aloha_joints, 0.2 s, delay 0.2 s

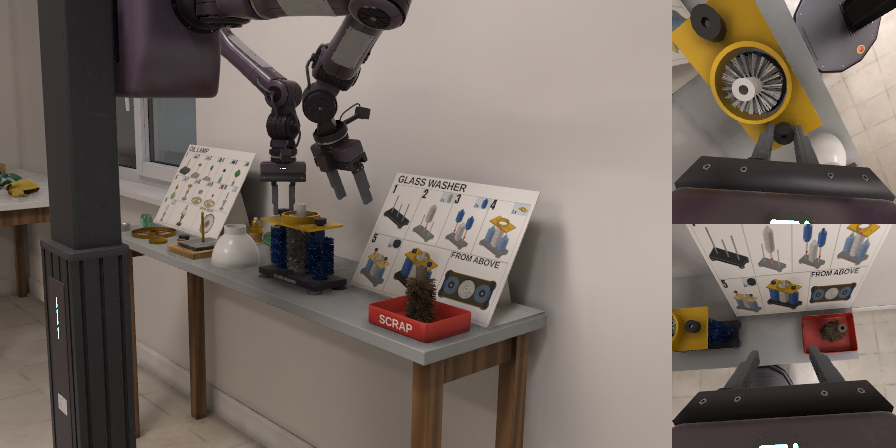R joints 89 72 -121 137 -50 -44 -40, 366 -230 996, 43 0 -90, 1 -100 0, 71. L joints 91 25 -127 95 -53 -2 -147, 444 126 910, 0 0 -100, -80 60 0, 27. Torso joints 871. Base. Camera -641 -1403 1221, 62 76 -18, 77 -63 1
[1.593, 0.433, -2.224, 1.661, -0.924, -0.034, -2.572, 0.24, 1.555, 1.256, -2.109, 2.396, -0.875, -0.771, -0.690, 0.65, 0.871, 0.000, 0.000, 0.000]

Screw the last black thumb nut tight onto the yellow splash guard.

[1.594, 0.432, -2.223, 1.656, -0.926, -0.029, -2.571, 0.34, 1.555, 1.256, -2.109, 2.396, -0.875, -0.771, -0.690, 0.65, 0.871, 0.000, 0.000, 0.000]
